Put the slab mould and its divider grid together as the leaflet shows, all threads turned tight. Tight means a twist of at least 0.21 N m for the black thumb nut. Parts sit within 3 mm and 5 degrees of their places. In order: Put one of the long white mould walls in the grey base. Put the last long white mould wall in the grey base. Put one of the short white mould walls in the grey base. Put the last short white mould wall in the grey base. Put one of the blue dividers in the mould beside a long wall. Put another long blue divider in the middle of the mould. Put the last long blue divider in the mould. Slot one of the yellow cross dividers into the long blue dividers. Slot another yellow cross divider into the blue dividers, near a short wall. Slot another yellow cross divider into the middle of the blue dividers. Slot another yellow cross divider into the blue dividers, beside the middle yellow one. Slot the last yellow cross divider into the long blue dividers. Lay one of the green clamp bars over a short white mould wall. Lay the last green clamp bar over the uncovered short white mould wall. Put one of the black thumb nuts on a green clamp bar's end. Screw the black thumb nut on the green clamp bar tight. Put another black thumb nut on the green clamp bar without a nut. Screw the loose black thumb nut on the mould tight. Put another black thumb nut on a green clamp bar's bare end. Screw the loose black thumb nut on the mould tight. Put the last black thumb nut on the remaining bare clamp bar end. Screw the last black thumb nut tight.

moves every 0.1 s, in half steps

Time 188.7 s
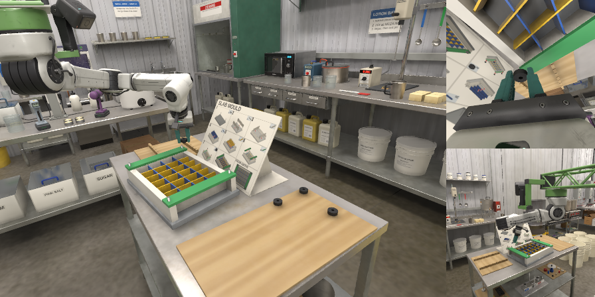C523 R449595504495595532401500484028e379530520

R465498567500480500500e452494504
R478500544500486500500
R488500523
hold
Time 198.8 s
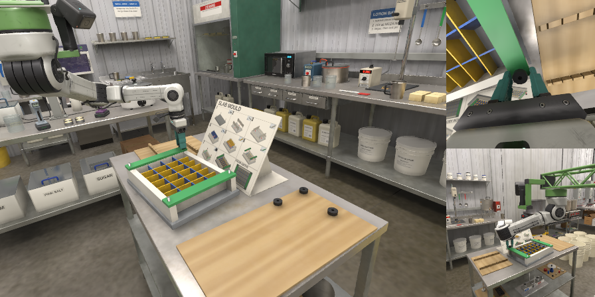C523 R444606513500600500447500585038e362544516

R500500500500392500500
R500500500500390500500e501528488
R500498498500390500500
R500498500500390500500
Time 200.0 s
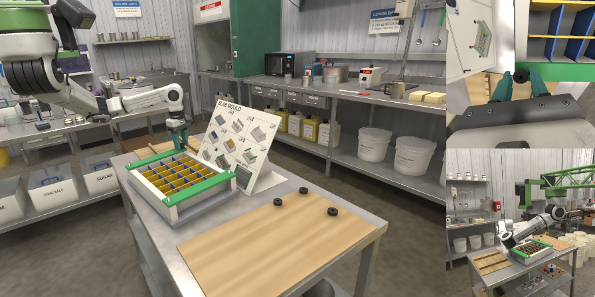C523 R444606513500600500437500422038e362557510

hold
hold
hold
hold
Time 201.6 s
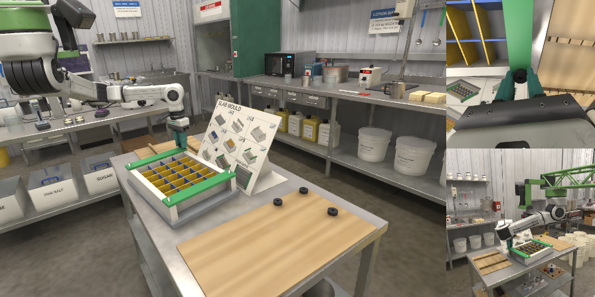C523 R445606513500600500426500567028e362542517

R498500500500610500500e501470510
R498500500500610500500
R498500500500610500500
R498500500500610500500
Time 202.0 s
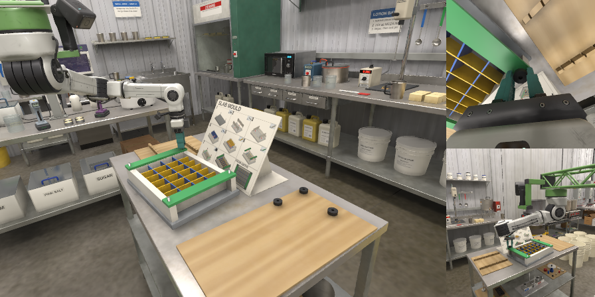C523 R445606513500600500507500600028e363537518

R498500500500610500500e503472508
R498500500500610500500
R498500500500610500500
R498500500500610500500
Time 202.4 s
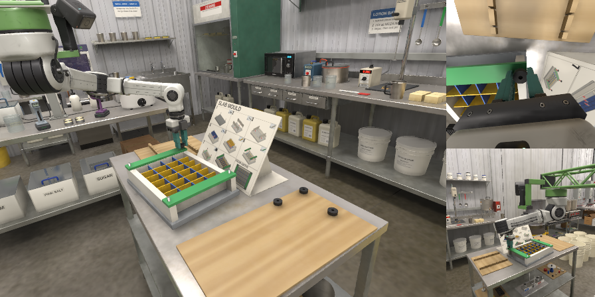C523 R445606513500600500577500564028e363532520

R498500502500610500500e508476505
R498500502500610500500
R498500502500610500500
R498500502500610500500
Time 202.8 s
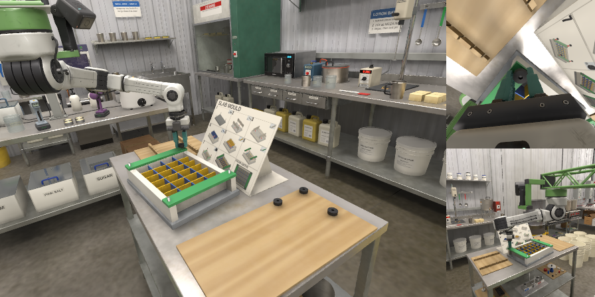C523 R444606513500600500599500489028e364528521

R498500502500610500500e506480503
R500500502502610500500
R500500502502610500500
R500500502500602500500
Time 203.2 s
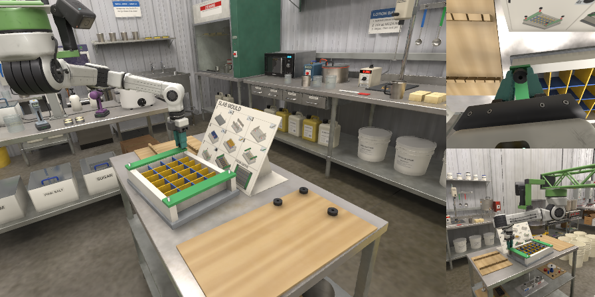C523 R444606513500600500569500427028e365524521

R500500502500564500500
R500500502502524500500e496508498
hold
R500500502500500500500
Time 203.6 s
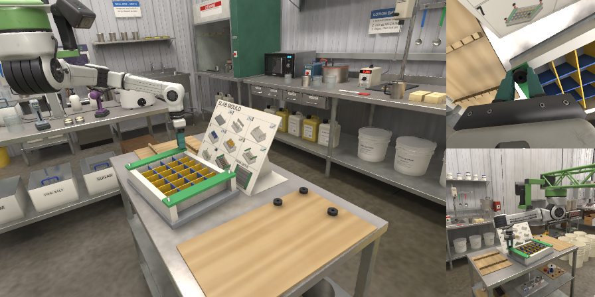C523 R444606513500600500536500407028e365525521

hold
hold
R500500500500500500510
hold
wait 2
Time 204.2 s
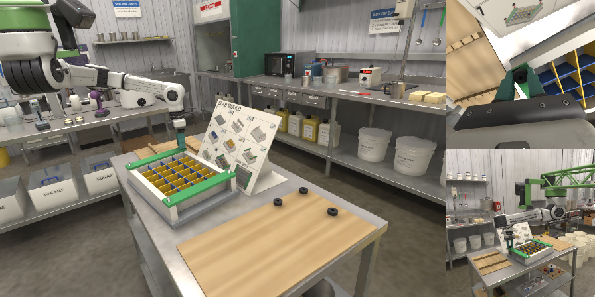C523 R444606513500600500535500406033e365525521

hold
hold
R500500500500476500500
R500500500500432500500
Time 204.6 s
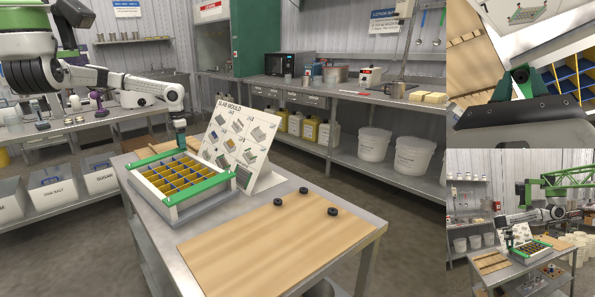C523 R444606513500600500541500409038e365526521

R500498500500402500500e496510498
R500498500502392500500
R500500500502390500500
R500500498500390500500e496518496
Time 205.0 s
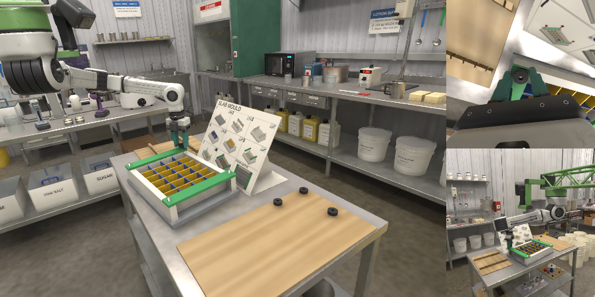C523 R444606513500600500596500472038e364529520

R498500500500390500500
R500498500500390500500
R500500498500390500500e498518496
R500500498500390500500
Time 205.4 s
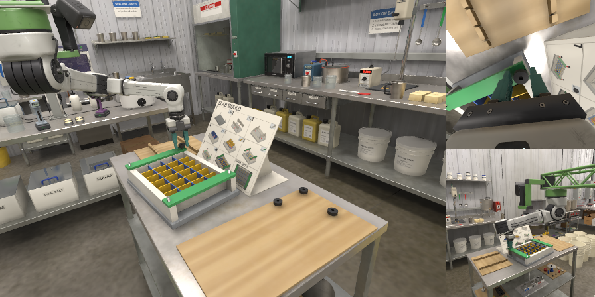C523 R444606513500600500587500550038e363533519

R500500500500390500500
R500498500500390500500e495524492
R500500500500390500500
R500500500500390500500e499524492
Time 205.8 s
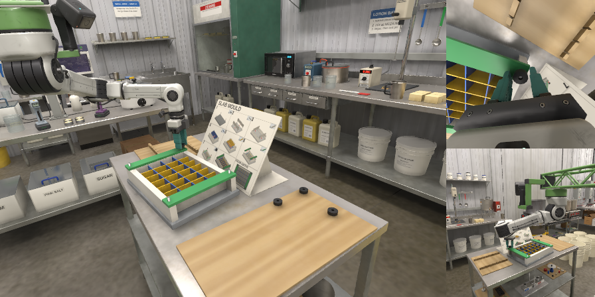C523 R444606513500600500524500597038e362538518

R500500500500390500500
R500498500500390500500e499524492
R500500498500390500500
R500500500500392500500
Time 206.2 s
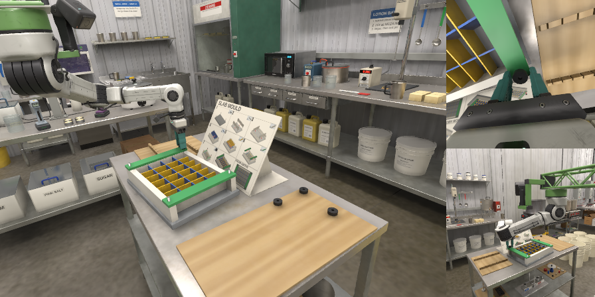C523 R444606513500600500447500585038e362544516

R500500500500392500500e499528488
R500500500500390500500
R500500500500390500500
R500500498500390500500e501534484
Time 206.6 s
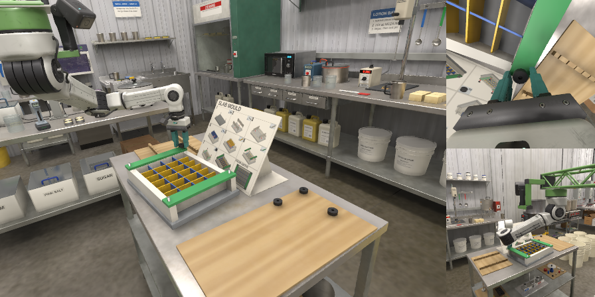C523 R444606513500600500402500521038e362551513

R500498498500390500500
R500498500500390500500e502534482
R500500500500390500500e503530484
R500500500500390500500e501512494
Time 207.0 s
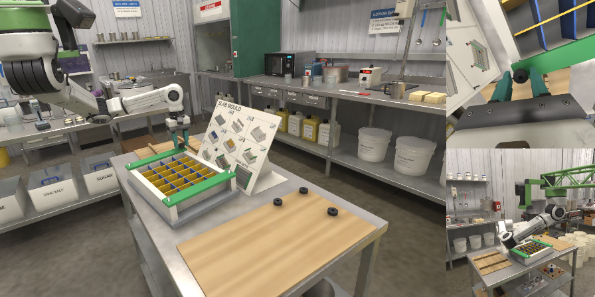C523 R444606513500600500418500443038e362558509

R500500500500414500500
R500498500500458500500e500500500
hold
R500500500500500500500
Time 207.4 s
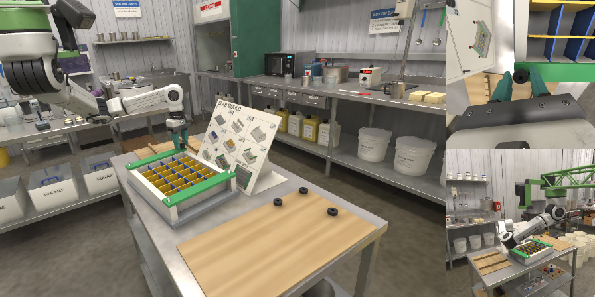C523 R444606513500600500437500422038e362558509

R500500500500500500462
hold
hold
hold
hold
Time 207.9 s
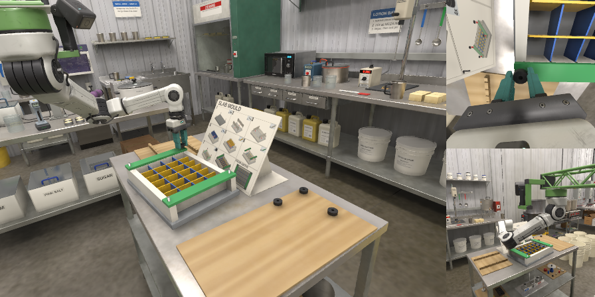C523 R444606513500600500437500422029e362558509

hold
hold
hold
R500500500500524500500
R500500500500566500500
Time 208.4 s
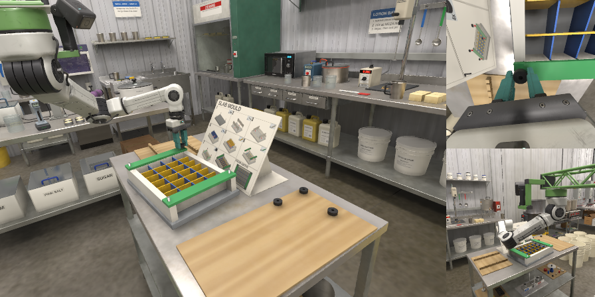C523 R444606513500600500432500426028e362558509

R500500500500598500500e496466518
R500500500500608500500
R500500500500610500500e498462518
R500500500500610500500
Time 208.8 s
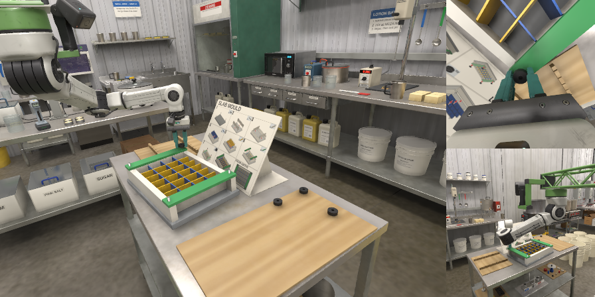C523 R444606513500600500400500503028e362551513

R500500500500610500500
R498500500500610500500e499466514
R498500500500610500500
R498500500500610500500
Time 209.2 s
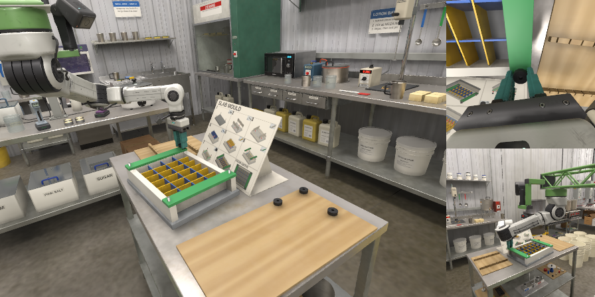C523 R445606513500600500426500567028e362544516

R498500500500610500500e501470512
R498500500500610500500
R498500500500610500500
R498500500500610500500e503472508
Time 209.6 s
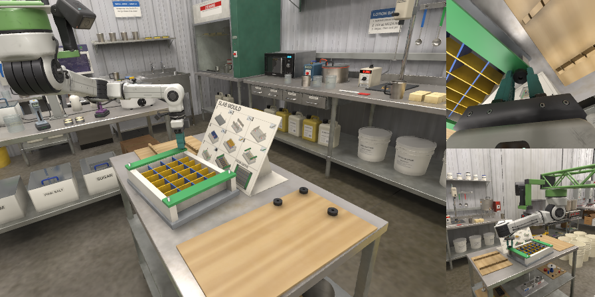C523 R445606513500600500507500600028e363538518

R498500500500610500500
R498500500500610500500
R498500500500610500500e507474507
R498500500500610500500
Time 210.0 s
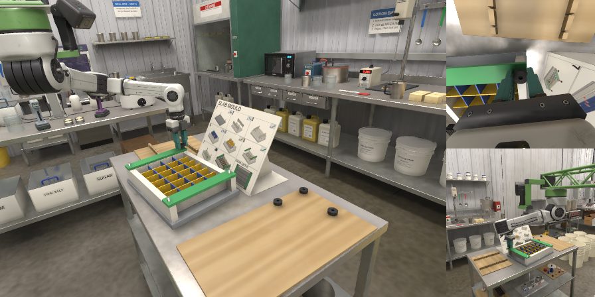C523 R445606513500600500570500572028e363533519

R498500500500610500500
R498500500500610502500
R498500502500610500500e504480504
R498500502500610500500
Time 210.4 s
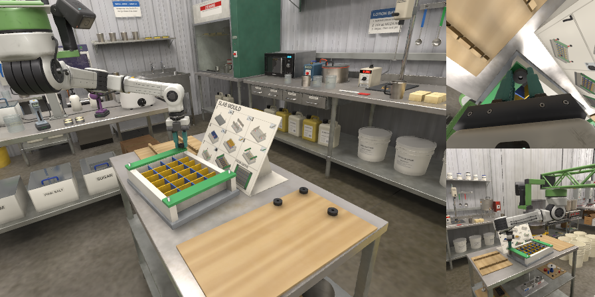C523 R444606513500600500599500489028e364529520

R498500502500610500500
R498500502500610500500e506482503
R500500500500610500500
R500500500500610500500
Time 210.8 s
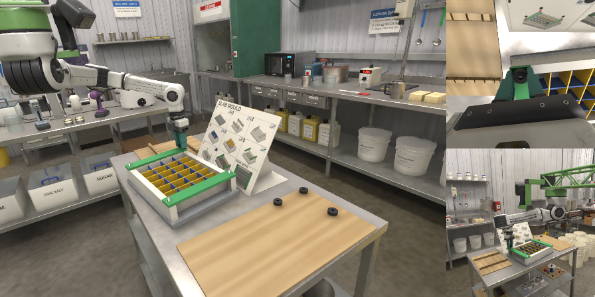C523 R444606513500600500569500427028e365525521

R500500500500586500500
R500500502500542500500
R500498502500512500500
hold
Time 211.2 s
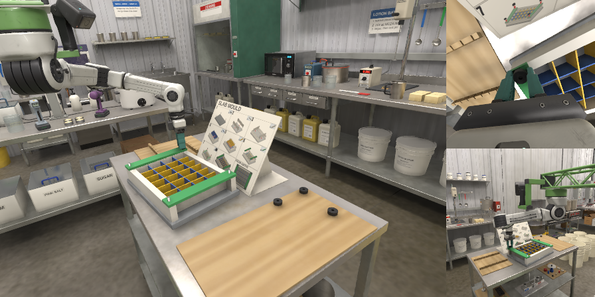C523 R444606513500600500536500407028e366525521

hold
R500498500500498500510
hold
hold
hold
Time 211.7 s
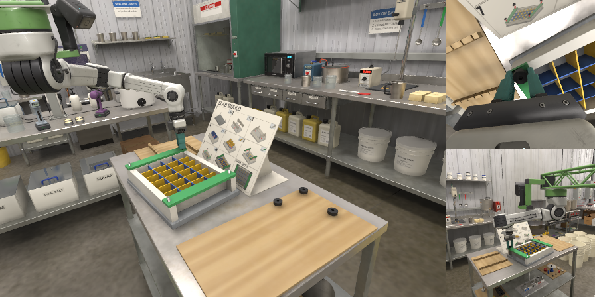C523 R444606513500600500536500407030e365524521

hold
R500500500
R500500500500494500500e504492502
R500500500500456500500
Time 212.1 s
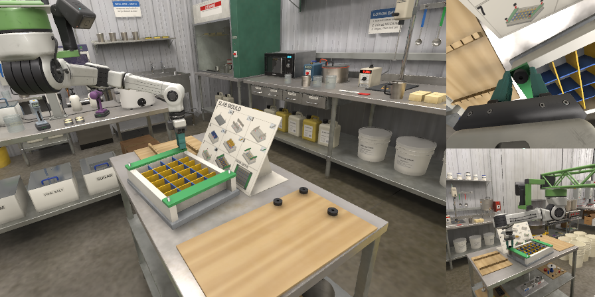C523 R444606513500600500538500407038e366524521

R500500500500414500500
R500500500500394500500
R500500500500392500500e498510498
R500498498500390500500
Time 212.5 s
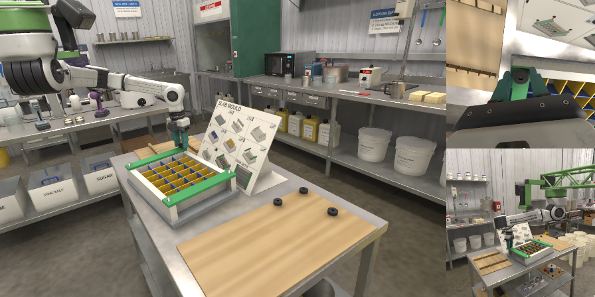C523 R445606513500600500588500453038e365527521

R498498498500390500500
R498500500500390500500
R500500500500390502500e498518496
R500500500500390502500
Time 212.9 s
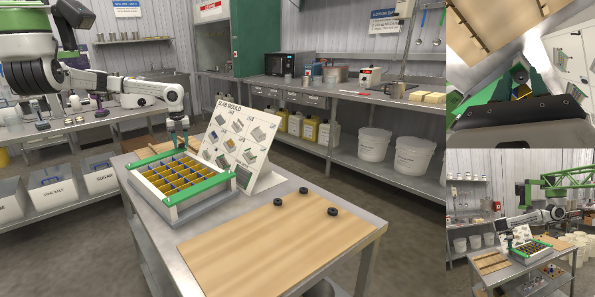C523 R444606513500600500598500521038e364530520

R502500500500390500500
R500500500500390500500e494520495
R500498498500390500500
R500498500500390502500
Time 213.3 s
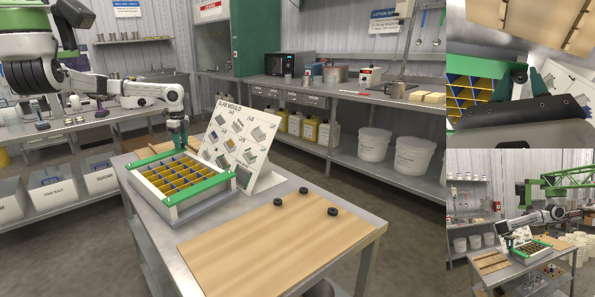C523 R444606513500600500552500585038e363535519

R500500500500390502500e498522494
R500500500500390500500
R500500498500390500500
R498500498500390500500e499522492
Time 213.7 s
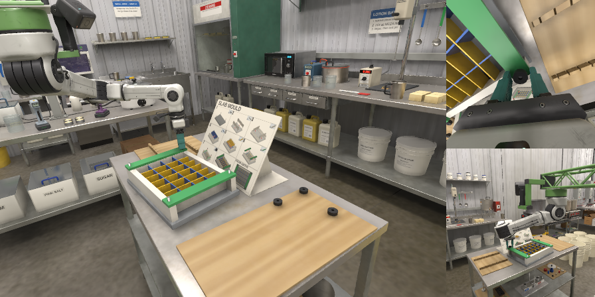C523 R444606513500600500465500594038e362541517

R500500500500390500500
R500498500500390500500
R500500500500392500500
R500500500500392500500e501528488
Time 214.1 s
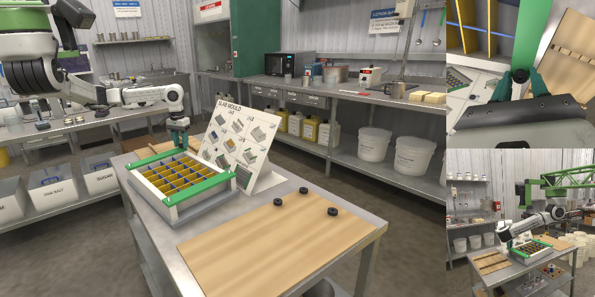C523 R444606513500600500408500540038e361547515

R500500500500390500500
R500500498500390502500
R500498498500390500500e503532484
R500498500500390500500
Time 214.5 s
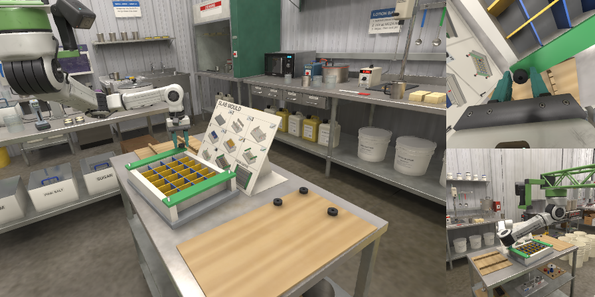C523 R444606513500600500408500461038e362554511

R500500500500398500500
R500502500500436500500e503520490
R500500500500476500500
hold
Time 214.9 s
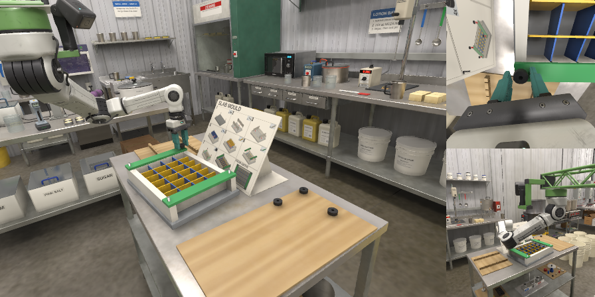C523 R444606513500600500437500422038e362558509

R500498500500500500461
hold
hold
hold
hold
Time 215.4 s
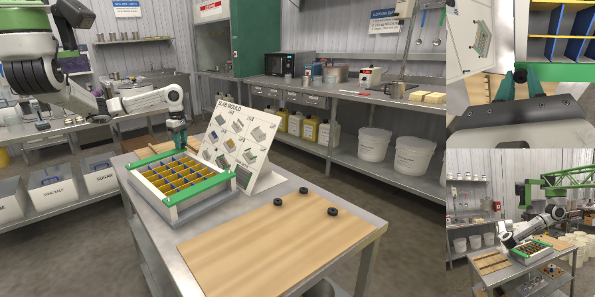C523 R444606513500600500437500422028e362558509

hold
R500500500500508500500
R500500500500544500500
R500500500500584500500
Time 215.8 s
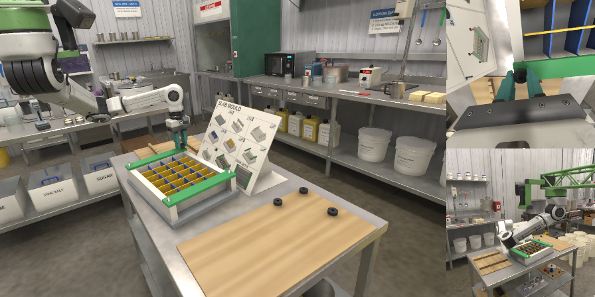C523 R444606513500600500422500438027e362557510

R500500500500606500500e498462520
R500500500500610500500
R500500500500610500500
R500500498502610500500e499464516
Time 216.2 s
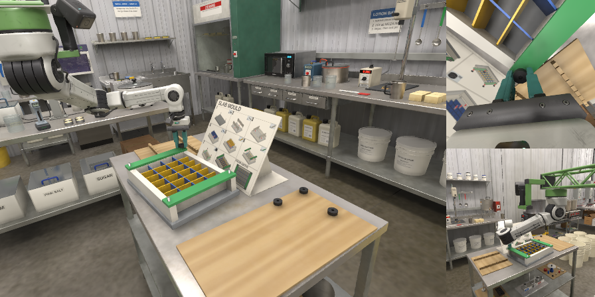C523 R444606513500600499400500503027e362550513

R500500498502610500500
R498500498500610500500
R498500500500610500500e501468512
R498500500500610500500
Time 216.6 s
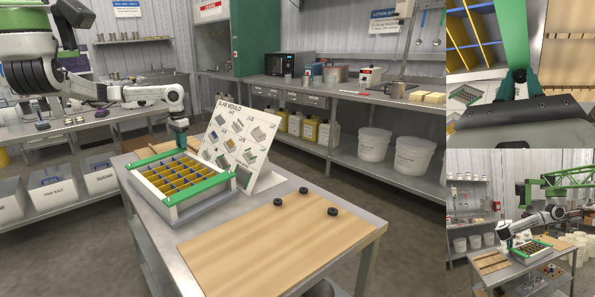C523 R445606513500600500440500580027e362543516

R498500500500610500500
R498500500500610500500e501472510
R498500500500610500500
R498500500500610500500
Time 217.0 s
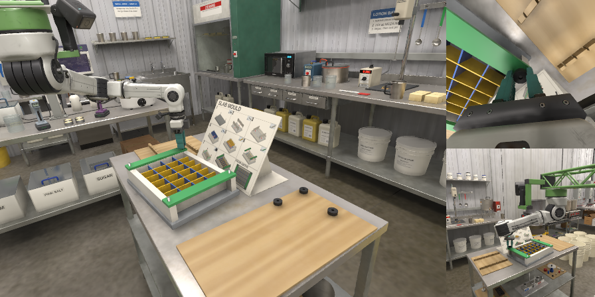C523 R445606513500600500517500599027e363537518

R498500500500610500500e505472508
R498500500498610500500
R498500500498610500500
R498500502500610500500
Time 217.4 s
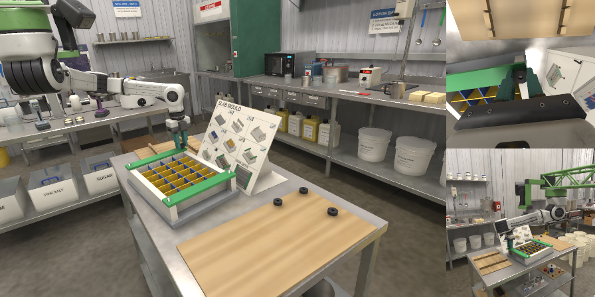C523 R445606513500600500583500556027e364532520

R498500502500610500500e504476506
R498500502500610500500
R498500502500610500500
R498500502500610500500e506480503
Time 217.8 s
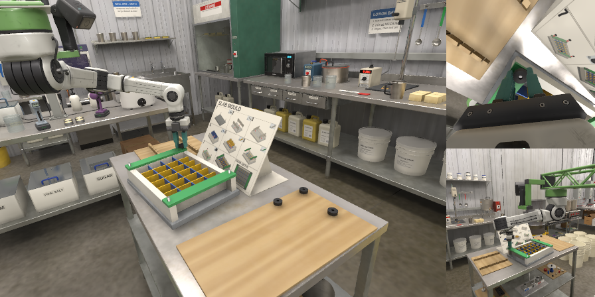C523 R444607513500600500598500479027e364528520

R498500502500610500500
R500500502500610500500
R500500502502610500500
R500500502502602500500e506482503
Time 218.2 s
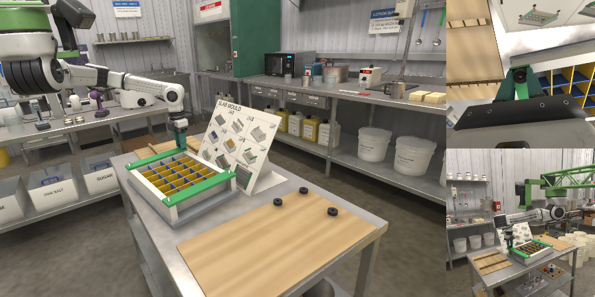C523 R444607513500600500561500421027e365525521

R500500502500564500500
R500500502500524500500
hold
hold
R500500502502500500511
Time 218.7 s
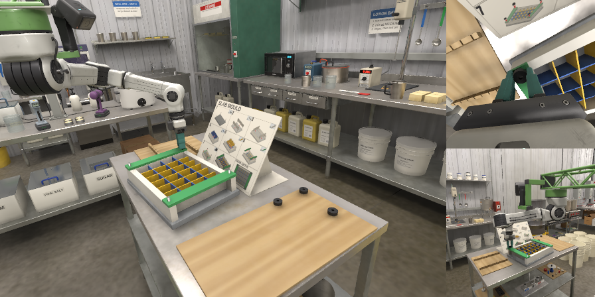C523 R444607513500600500536500407027e366523521

hold
hold
hold
hold
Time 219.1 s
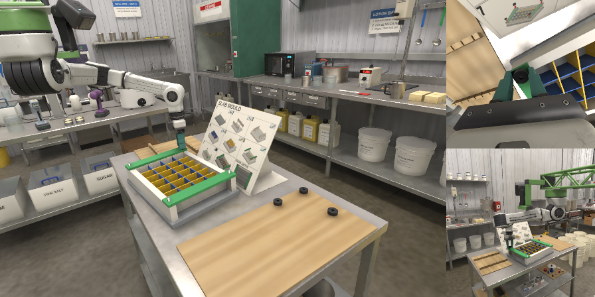C523 R444607513500600500535500407038e366523521

hold
R500498498500492500500
R500498498500454500500
R500500498500414500500
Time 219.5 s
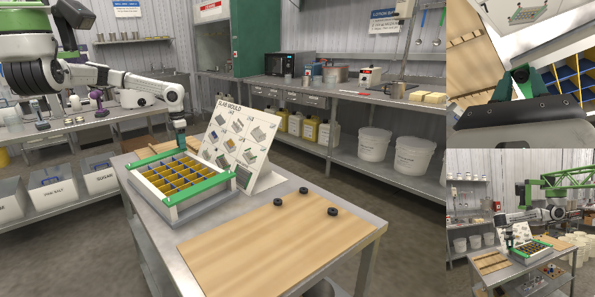C523 R444606513500600500541500409038e366524521

R500500500500396500500e494516497
R500500500500392500500
R500500500500390500500e498510498
R500500500500390500500
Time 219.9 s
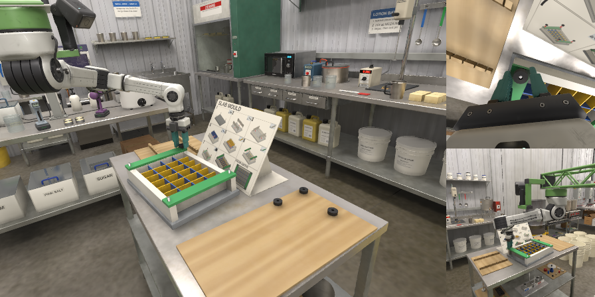C523 R444607513500600500596500471038e365527521

R500498500500390500500
R500500500500390500500e496518496
R500500500500390500500
R500500500500390500500
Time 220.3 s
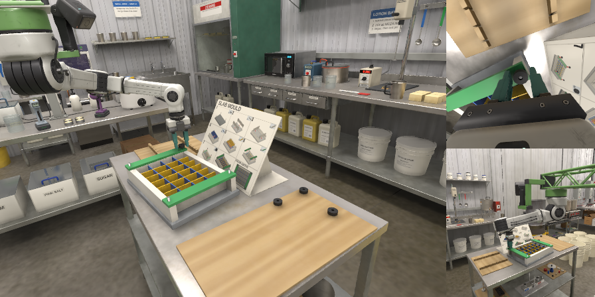C523 R444607513500600500587500549038e364531520

R500500498500390500500e496520494
R498498498500390500500
R500498500500390500500
R500500500500390500500e500522494
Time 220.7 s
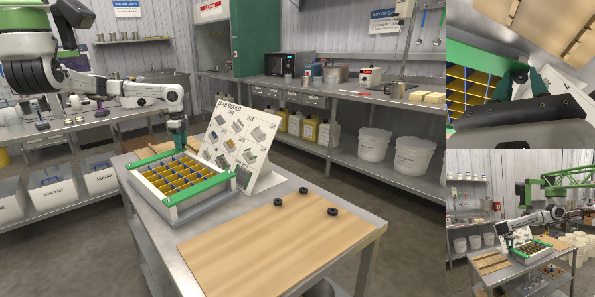C523 R444606513500600500525500597038e362536518

R500500500500390500500
R500498500500390500500
R500500500500390500500e499526492
R500500500500390500500
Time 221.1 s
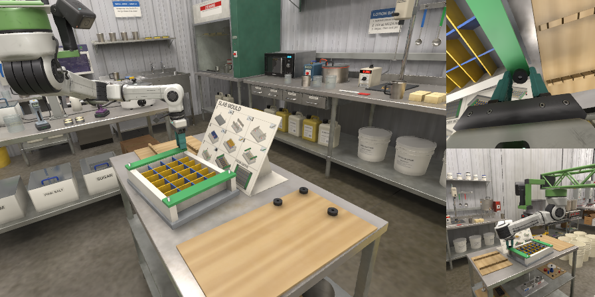C523 R444607513500600500447500585038e362541517

R500500498500390500500
R500500498500390500500e499528488
R500500500500390500500
R500498500500390500500e501528488
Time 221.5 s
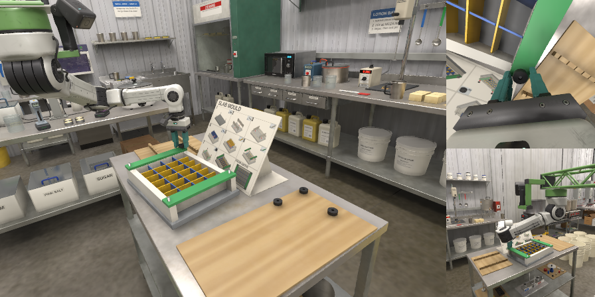C523 R444607513500600500405500530038e362548514

R500500500500390500500
R500500500500392500500
R500500500500392500500e502534482
R500498500500398500500
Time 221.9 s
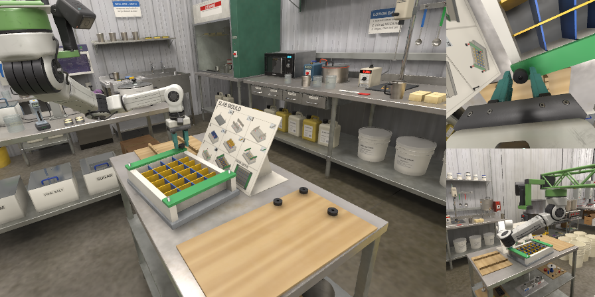C523 R444607513500600500417500444038e362555511

R500500498500434500500
hold
R500500500500496500500
R500498502500500500462
